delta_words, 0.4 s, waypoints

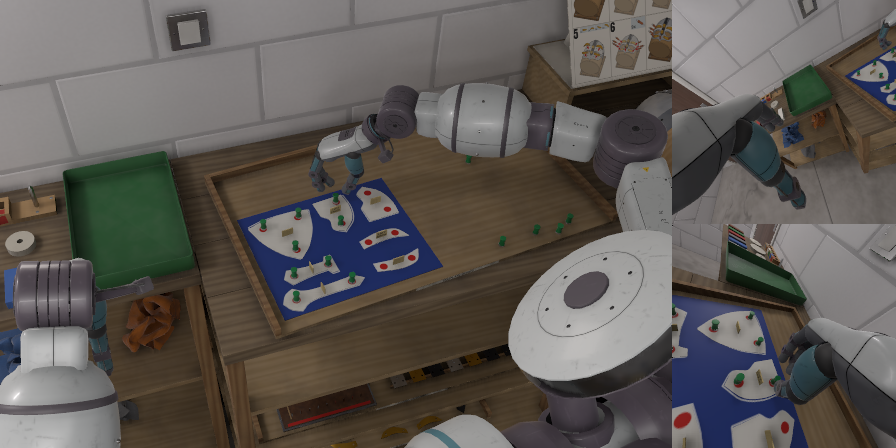R 17 1155 1221, -3 100 1, -96 -3 28, 27, tips 21 37 153, 33 92 154, 9 77 154. L -350 911 652, 0 100 0, 45 0 -89, 119, tips 21 14 152, 30 -130 154, 6 -130 154. Base. Camera 1221, 1 72 69, 100 -1 0

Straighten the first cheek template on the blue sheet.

R up 5 close 7t501505499i501495500m500500499 L right 0 B500500500
